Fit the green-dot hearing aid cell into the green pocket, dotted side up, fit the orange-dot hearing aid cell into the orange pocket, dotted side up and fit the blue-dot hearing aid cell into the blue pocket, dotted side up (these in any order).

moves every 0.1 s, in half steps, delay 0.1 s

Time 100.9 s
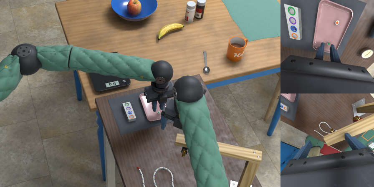C550 R544806472500600500590500456110e563806362 L531867546500600500595500531020e403805551

L499498498
hold
hold
L499510498
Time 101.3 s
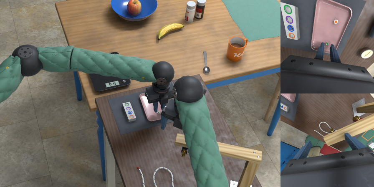C550 R544806472500600500590500455110e563806361 L532867546500600500595500531020e404805551

L499522498
L497520500
L497510500
L496504498
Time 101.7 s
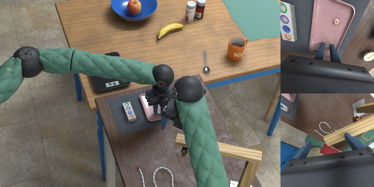C550 R544806472500600500590500456110e563806362 L532872546500600500595500532020e404807551

hold
hold
L497496500
L497496500500500500488
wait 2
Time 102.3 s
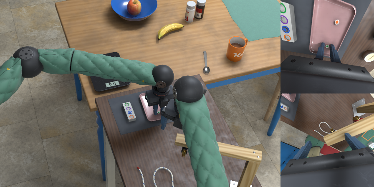C550 R544806472500600500590500456110e563806362 L532872546500600500595500532020e404808551

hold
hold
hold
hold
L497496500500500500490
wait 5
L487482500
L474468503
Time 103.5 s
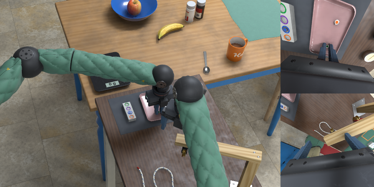C550 R544806472500600500590500456110e563806362 L532872546500600500595500531010e404808551

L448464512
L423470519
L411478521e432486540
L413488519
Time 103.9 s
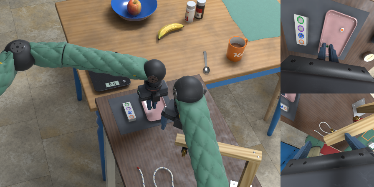C550 R544806472500600500590500456110e563806362 L522866548500600501595500531011e394804558

L426494517
L436500513
L449502510
L461504509
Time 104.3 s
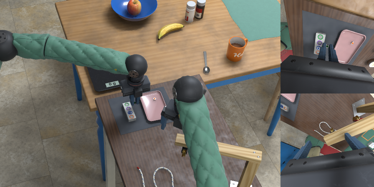C550 R544806472500600500590500455110e563806361 L507865552500600500595500531010e379801565

L471504506
L481506502
L490502500
hold
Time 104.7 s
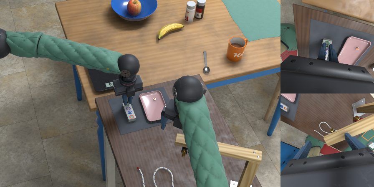C550 R544806472500600500590500456110e563806361 L499867554500600500595500531010e373801568

L497496500
hold
L497498500
L497502500
L497508500
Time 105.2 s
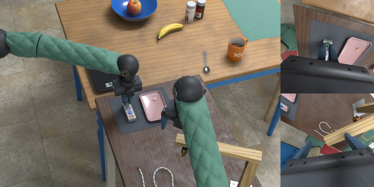C550 R544806472500600500590500456110e563806361 L499867554500600500595500531010e373802568

L497508500
L497506500
L497504500
L497502500
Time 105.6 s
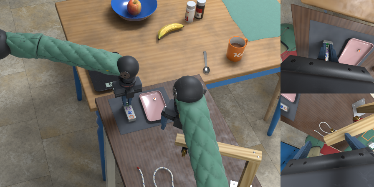C550 R544806472500600500590500455110e563806361 L499869554500600500595500531010e373803568

L497500500
hold
hold
L499498498500500500510
L499498498500500500509
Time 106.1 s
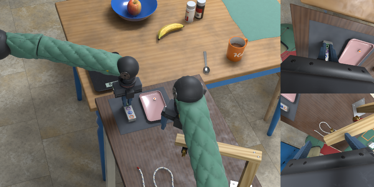C550 R544806472500600500590500455110e563806361 L499870554500600500595500531010e373803568

hold
hold
L496498498
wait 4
L497492500
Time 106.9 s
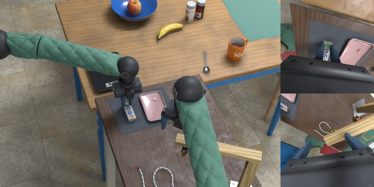C550 R544806472500600500590500455110e563806361 L499870554500600500595500532019e373803568

L501484502
L522474508
L548470515
L572476522
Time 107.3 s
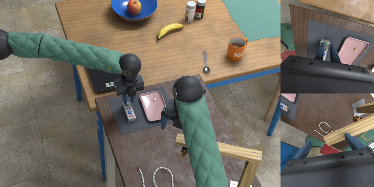C550 R544806472500600500590500455110e563806361 L502867555500600500595500531019e375802567

L581488527
L575496526
L565500522
L552502517
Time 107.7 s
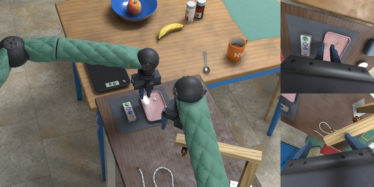C550 R544806472500600500590500456110e563806361 L519865561499600500595501532019e390804560

L539506513
L523508510
L512508506
L504502502
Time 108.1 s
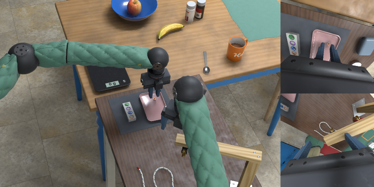C550 R544806472500600500590500456110e563806361 L527867564499600500595501532019e400806554

hold
hold
hold
L497510500
